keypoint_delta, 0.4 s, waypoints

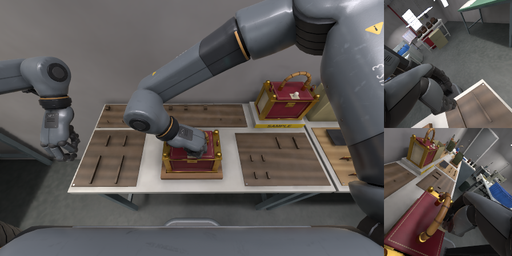R 0 457 235, 0 100 1, 100 0 -9, 1, tips 16 38 123, 24 53 125, 6 57 125, -13 40 65. L -370 433 229, 0 100 0, -1 0 100, 32, tips 17 -23 123, 26 -71 125, 6 -71 125, -13 -41 66. Base. Head 0 55. Camera 1404, 0 82 57, 100 0 0

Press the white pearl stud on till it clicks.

R498498501504500498496500498t501503499i500499499m500498498r500500500 L500499500500501495500501504t500500500i500500500m500500500r500500500 B500500500 E501500
